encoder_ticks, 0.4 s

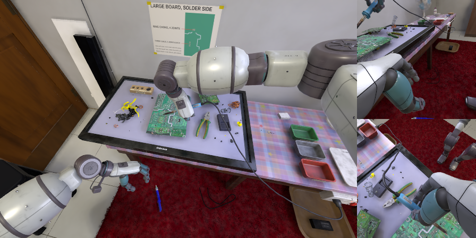R joints 116 24 -102 100 75 -94 -105, 716 -53 799, 66 -20 -73, -75 -24 -61, 13, tips 21 42 153, 31 75 154, 6 75 155. L joints 23 55 -27 117 78 -51 -23, 412 191 586, -31 -24 -92, -61 80 -1, 50, tips 21 -23 153, 30 -93 155, 6 -93 155. Torso joints 379. Base. Head 0 52. Camera 229 0 1322, 62 0 -78, 0 -100 0
3364,2320,889,3189,2897,984,852,13,21,42,153,31,75,154,6,75,155,2308,2671,1741,3379,2934,1471,1782,50,21,-23,153,30,-93,155,6,-93,155,379,0,0,2048,2047,2636

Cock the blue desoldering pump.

3364,2317,889,3187,2893,986,849,0,24,71,141,30,56,147,6,65,150,2326,2605,1673,3281,2863,1513,1612,50,21,-23,153,30,-93,154,6,-93,155,379,0,0,2048,2047,2636
